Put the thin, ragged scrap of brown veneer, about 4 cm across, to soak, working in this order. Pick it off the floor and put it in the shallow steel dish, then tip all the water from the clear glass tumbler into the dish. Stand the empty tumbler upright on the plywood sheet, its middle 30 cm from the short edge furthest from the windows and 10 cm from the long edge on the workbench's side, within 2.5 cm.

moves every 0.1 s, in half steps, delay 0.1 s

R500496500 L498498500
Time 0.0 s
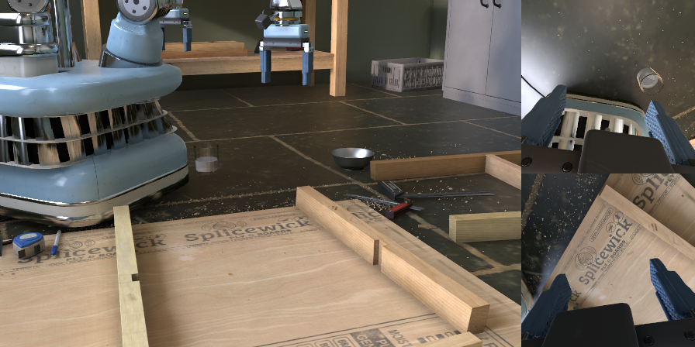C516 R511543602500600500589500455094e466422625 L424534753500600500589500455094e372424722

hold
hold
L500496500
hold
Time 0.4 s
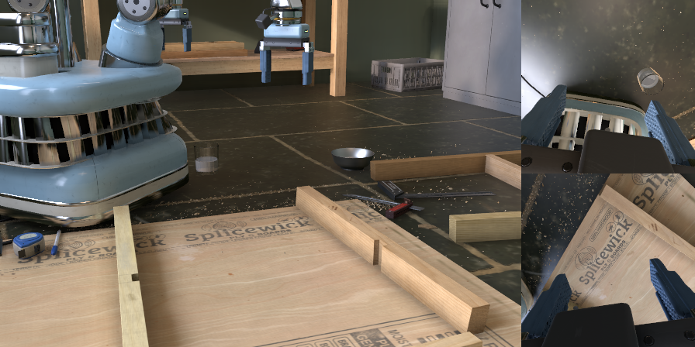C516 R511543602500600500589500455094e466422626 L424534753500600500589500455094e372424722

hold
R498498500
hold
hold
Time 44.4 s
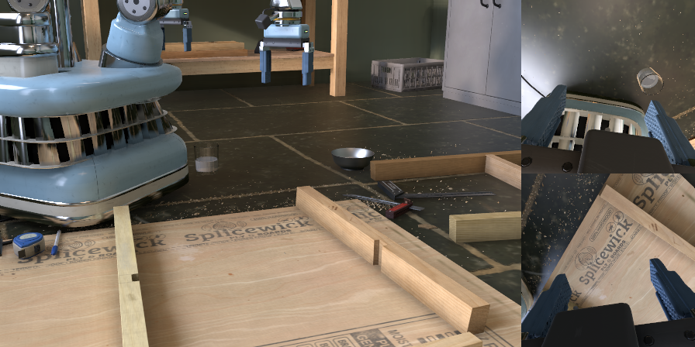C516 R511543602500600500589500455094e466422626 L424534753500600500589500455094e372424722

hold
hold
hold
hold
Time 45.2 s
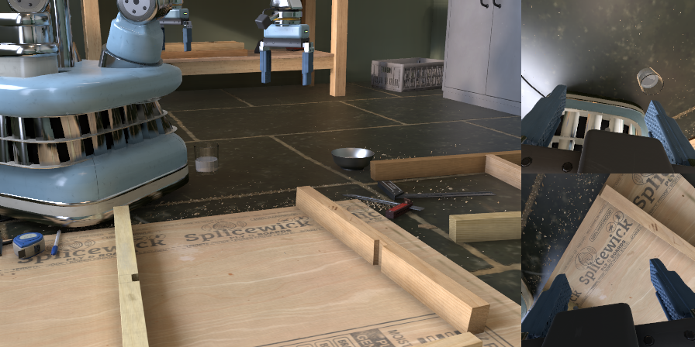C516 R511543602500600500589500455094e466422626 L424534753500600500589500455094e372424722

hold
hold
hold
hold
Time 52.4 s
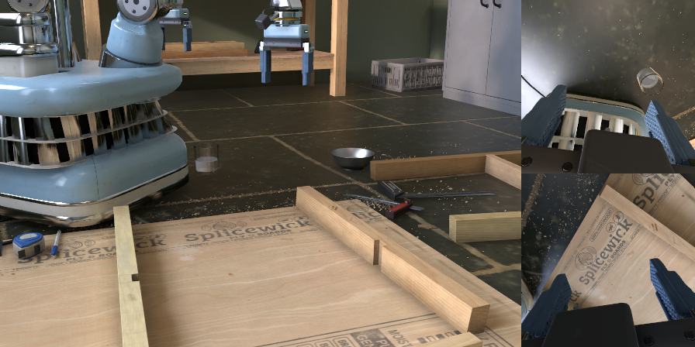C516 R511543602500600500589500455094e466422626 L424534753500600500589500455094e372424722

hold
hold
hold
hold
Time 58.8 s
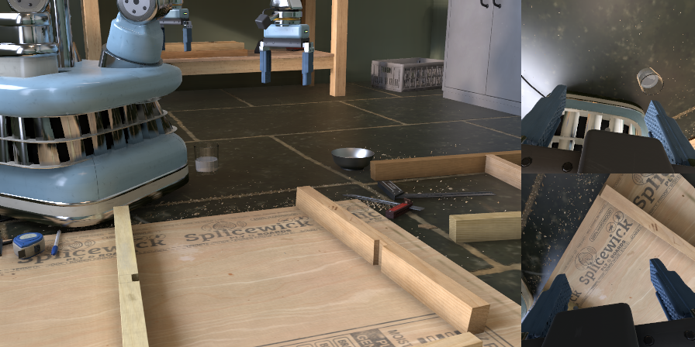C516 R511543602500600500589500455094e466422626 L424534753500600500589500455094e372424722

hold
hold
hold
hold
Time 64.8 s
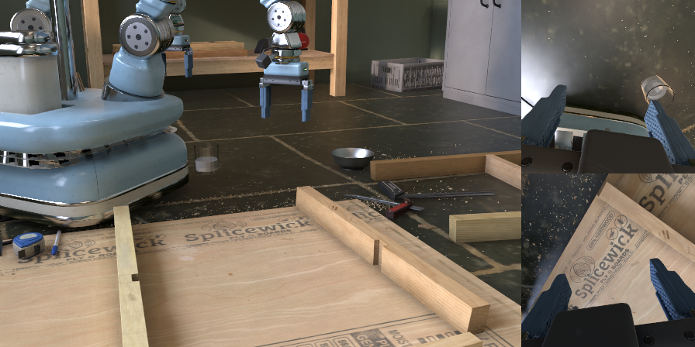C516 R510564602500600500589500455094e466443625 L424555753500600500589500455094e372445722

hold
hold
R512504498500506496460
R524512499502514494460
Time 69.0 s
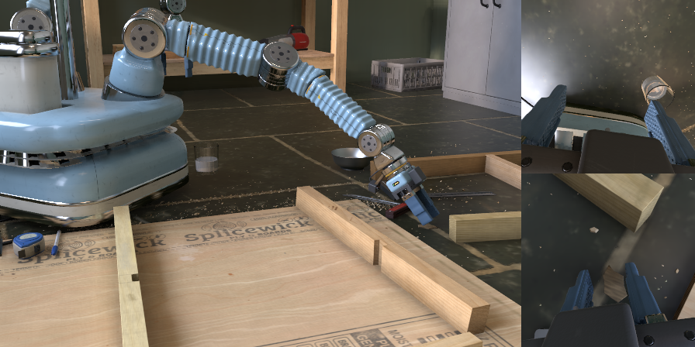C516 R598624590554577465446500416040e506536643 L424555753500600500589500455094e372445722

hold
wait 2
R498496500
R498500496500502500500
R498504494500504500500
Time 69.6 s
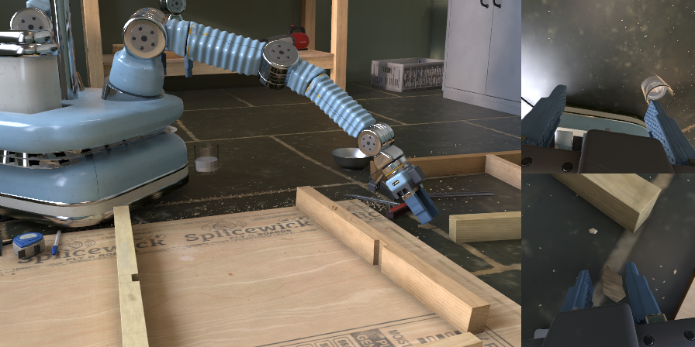C516 R598624590554577465446500416040e507535643 L424555753500600500589500455094e372445722

R498506494
R502504496
R504504494
R504506496
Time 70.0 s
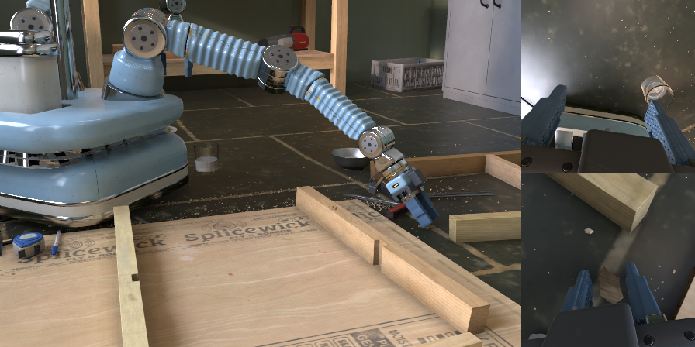C516 R598625589553577464444500417040e506539642 L424555753500600500589500455094e372445722

R504506496
R506504496
R506506496
R500496500
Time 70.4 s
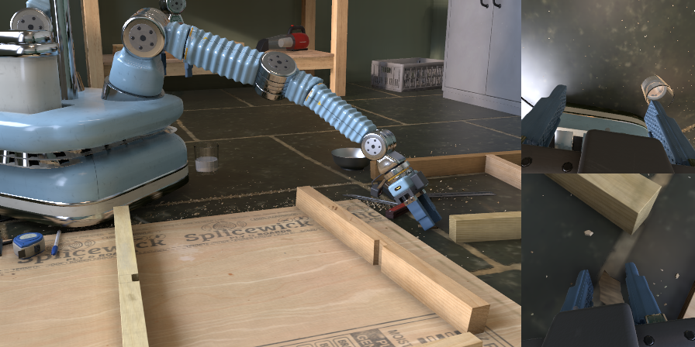C516 R599627588553577464444500417040e505542640 L424555753500600500589500455094e372445722

hold
hold
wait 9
R500492500
R500490500
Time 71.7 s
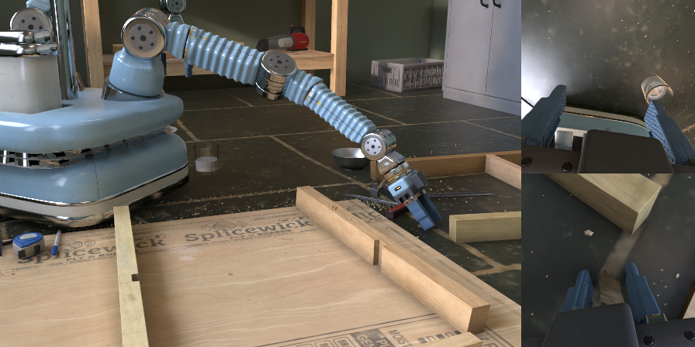C516 R599627588553577464444500417040e505542640 L424555753500600500589500455094e372445722

R500486500
R498484500
R498482500
R500484502
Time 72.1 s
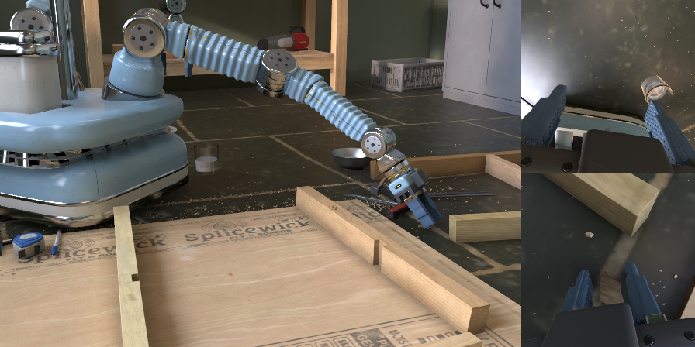C516 R599625588553577464444500417040e505540640 L424555753500600500589500455094e372445722

hold
hold
hold
R498498498
R498500500
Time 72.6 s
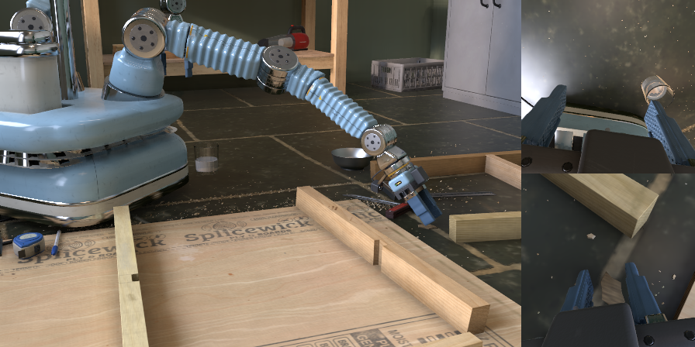C516 R599624589553577464444500417040e506538641 L424555753500600500589500455094e372445722

R496502500
R496504502
R498504502
R498502502
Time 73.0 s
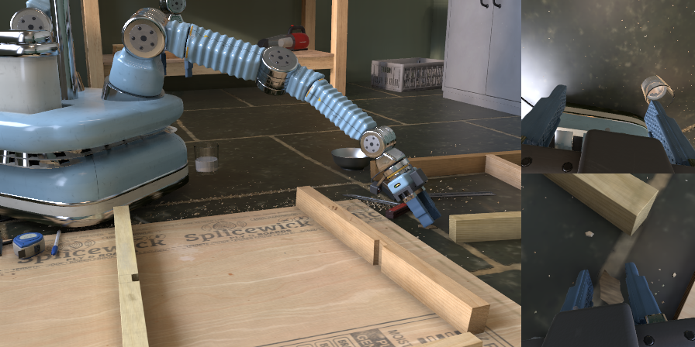C516 R598625589553577464444500417040e506539641 L424555753500600500589500455094e372445722

R498500500
hold
R498498500
R500498500
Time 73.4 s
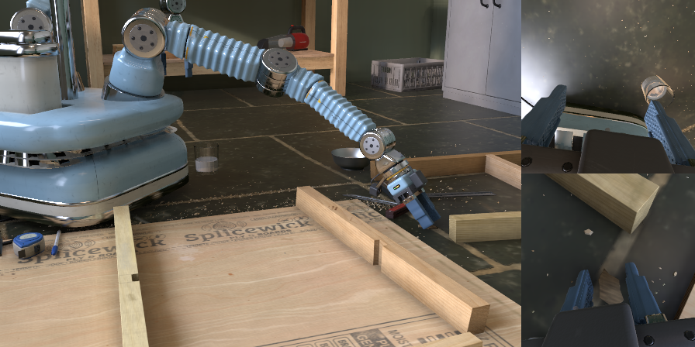C516 R598626589553577464444500417040e505540641 L424555753500600500589500455094e372445722

R500498500
R500498500
R498498500
R498498500
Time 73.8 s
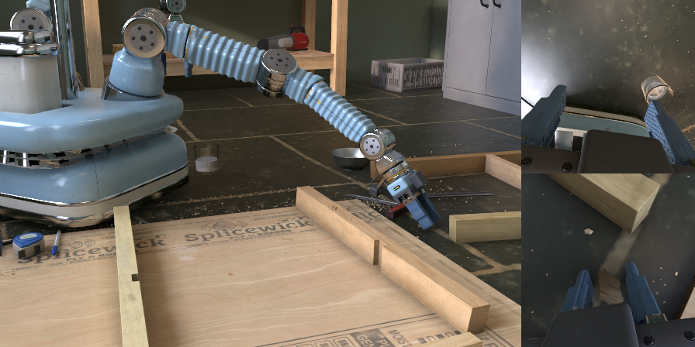C516 R598626589553577464444500417040e505541641 L424555753500600500589500455094e372445722

R500498500
R500500500
R498496500
R498496500
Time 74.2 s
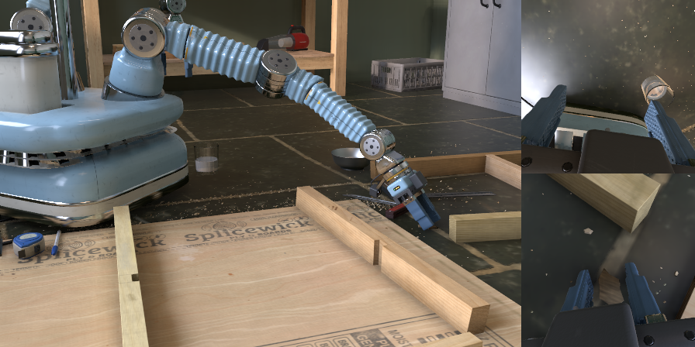C516 R598627589553577464444500417040e505541640 L424555753500600500589500455094e372445722

hold
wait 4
R500498500500500500485
hold
hold
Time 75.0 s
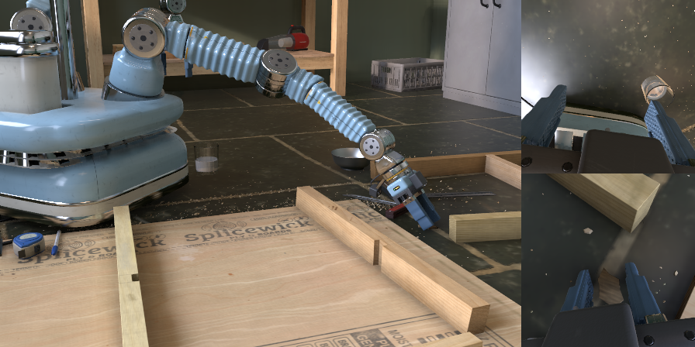C516 R598627589553577464444500417040e505541641 L424555753500600500589500455094e372445722

hold
hold
hold
R498492500
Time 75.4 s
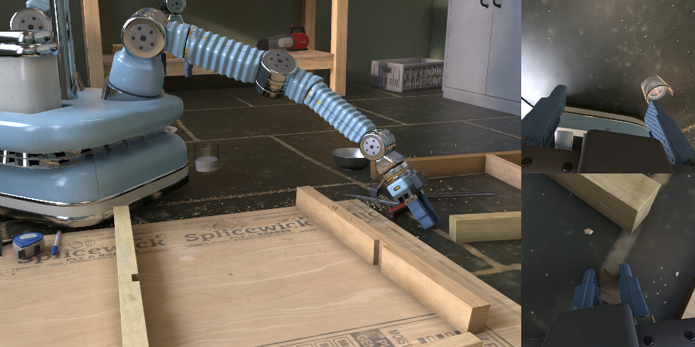C516 R598627589553576464444500417026e505541640 L424555753500600500589500455094e372445722

R498486500
R498474500
R500462500
R500456500
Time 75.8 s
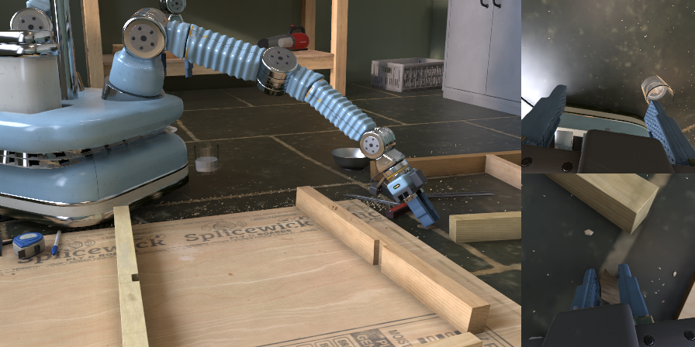C516 R598625589553577464444500417025e506539641 L424555753500600500589500455094e372445722

hold
R498488500
R498496500
hold
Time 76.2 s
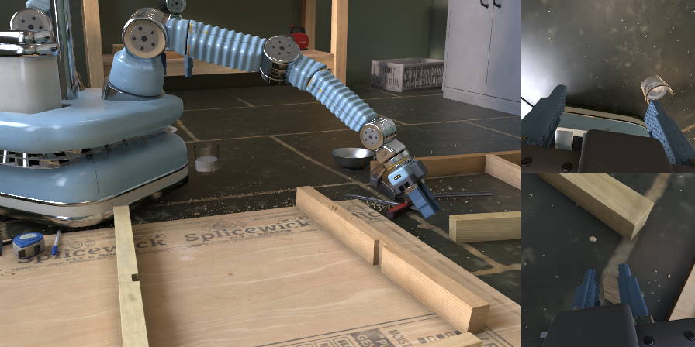C516 R598620589553577464444500417025e507533643 L424555753500600500589500455094e372445722

R498498500500500500514
R498502500
R498504500500498500500
R500506500
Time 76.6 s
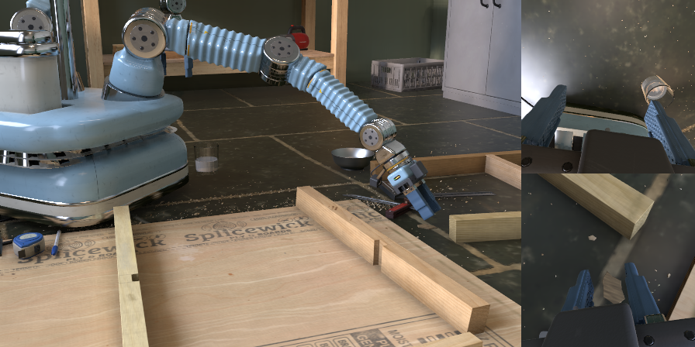C516 R598620589553577464444499417039e507533643 L424555753500600500589500455094e372445722

R500506500
R498506502
R498506500500498498500
R500506500
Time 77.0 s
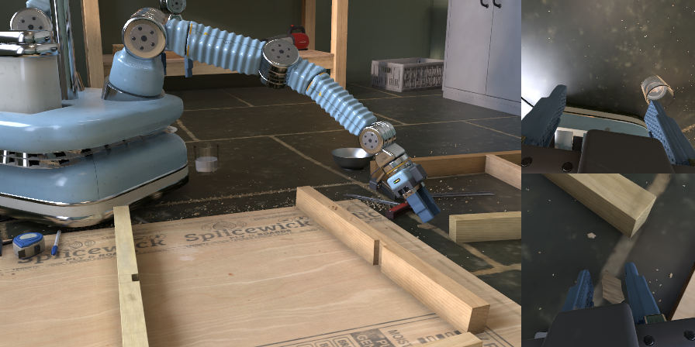C516 R598622589553577464445499416039e507535642 L424555753500600500589500455094e372445722

R500504500500498500500
R498502500
R498502500
R500504500
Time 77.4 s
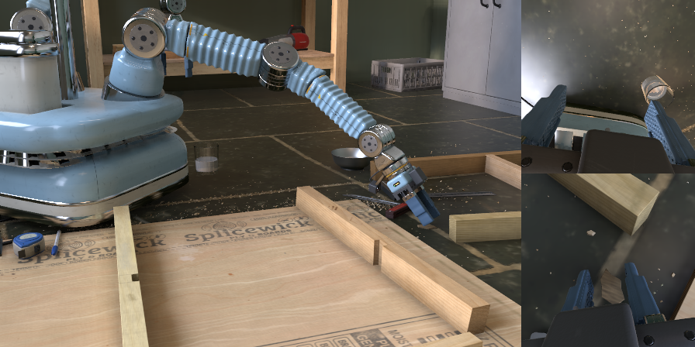C516 R598624589554577465446500416039e506536641 L424555753500600500589500455094e372445722

R500504500500498500500
R498502500
R500500502
hold
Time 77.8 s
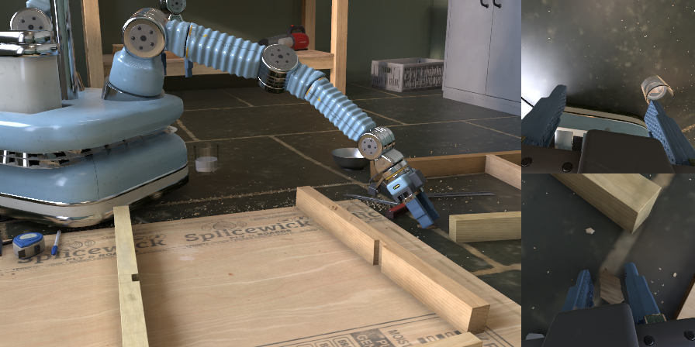C516 R598626589554577465447499415039e506538640 L424555753500600500589500455094e372445722

R498500500
R498498500
R498498500
R500498500
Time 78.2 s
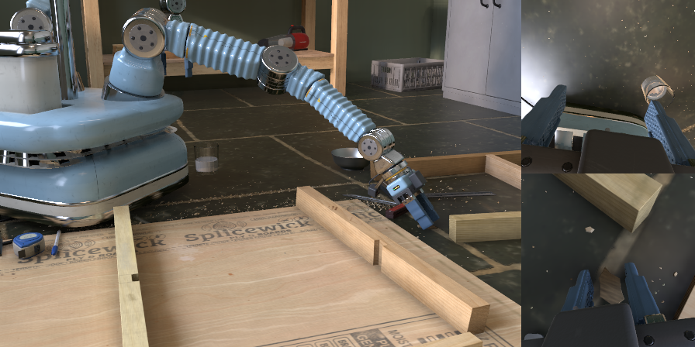C516 R598626589554577466447499415039e506538640 L424555753500600500589500455094e372445722

hold
R500498500
R500498500
R500496500
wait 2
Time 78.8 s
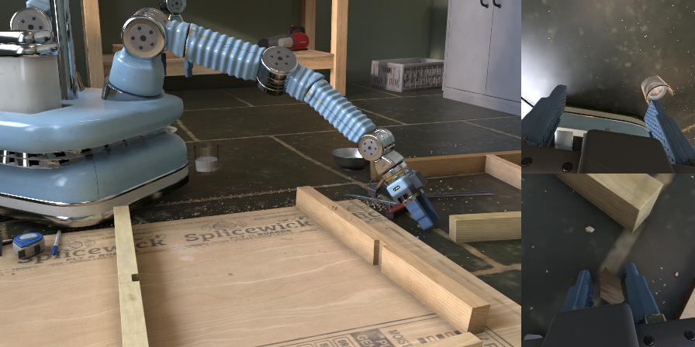C516 R598627589554577466447500415039e506539640 L424555753500600500589500455094e372445722

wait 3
R498496500
R498498500
R498498500500500498487
hold
R498498498500500500500
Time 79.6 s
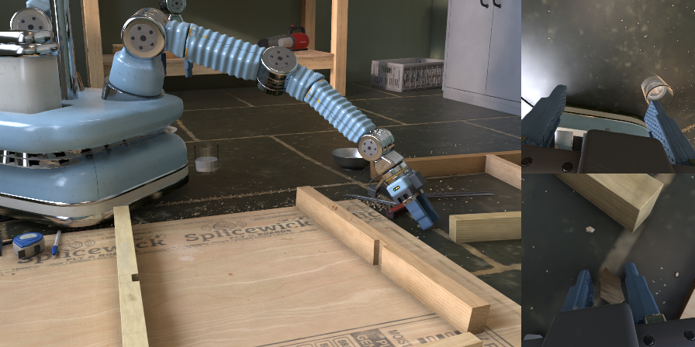C516 R598627589555576466447500415034e506539640 L424555753500600500589500455094e372445722

hold
hold
R498500500
R498502500
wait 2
R498500500
R498498498
R498496498
R498494500
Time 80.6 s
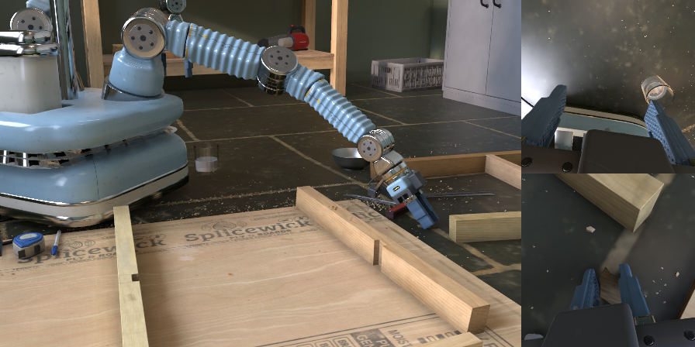C516 R598627589555576466447500415027e506539640 L424555753500600500589500455094e372445722

R498492500
R500490500
R500488500
R500486500
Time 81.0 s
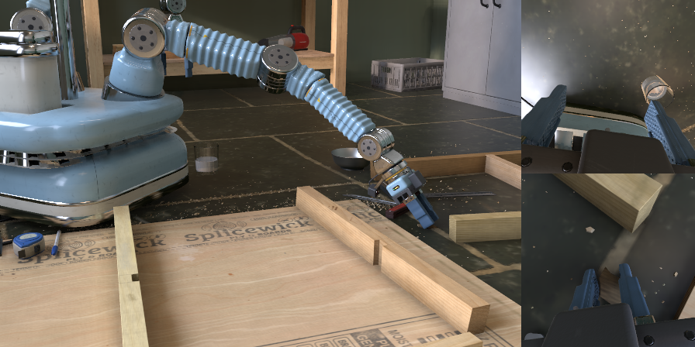C516 R598626589555576466447500415027e506538640 L424555753500600500589500455094e372445722

R500484500
R498484500
hold
hold
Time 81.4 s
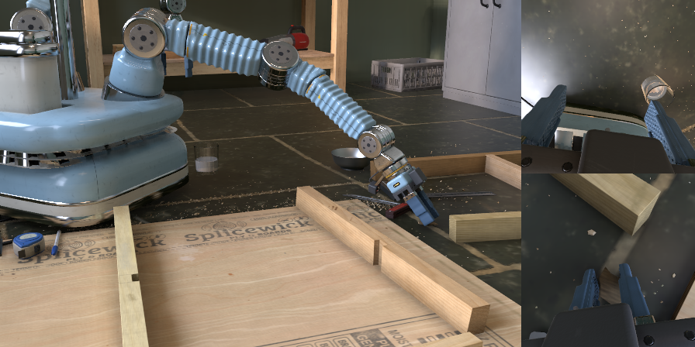C516 R598624589555576466447500415027e507535641 L424555753500600500589500455094e372445722

hold
R500496500
hold
hold
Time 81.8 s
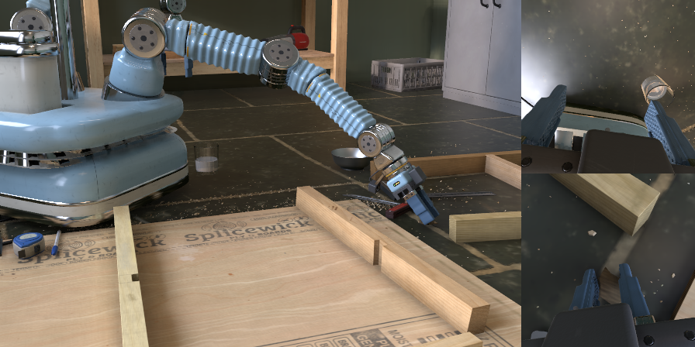C516 R598624589555576466447500415027e507535641 L424555753500600500589500455094e372445722

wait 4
R500496502
hold
hold
hold
R498488500
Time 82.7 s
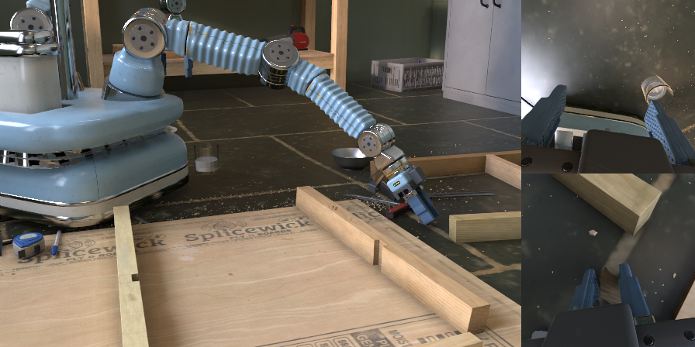C516 R598624589555576466447500415027e507535641 L424555753500600500589500455094e372445722

R498480500
R500464500
R500446500
R498424504
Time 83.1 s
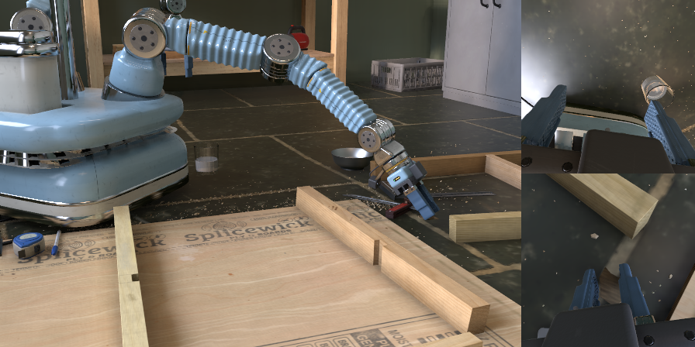C516 R598619589555576466447500415027e507531642 L424555753500600500589500455094e372445722

R497410514502496500500
R490418542502486502500
R485440573500476502500
R482468591500472502500
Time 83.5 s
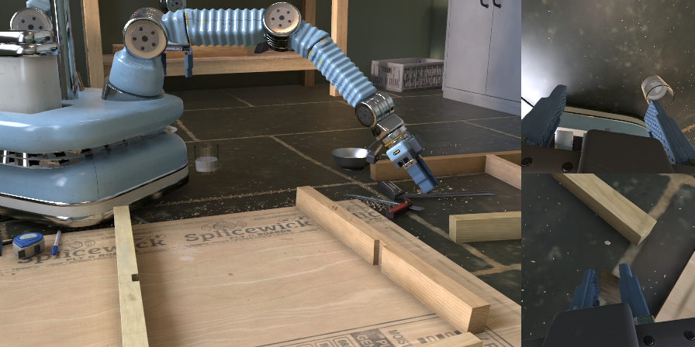C516 R597604595556577470453500412027e509512643 L424555753500600500589500455094e372445722

R482484591500470502500
R482492593500468502500
R484494603500466502500
R481496617500462502500
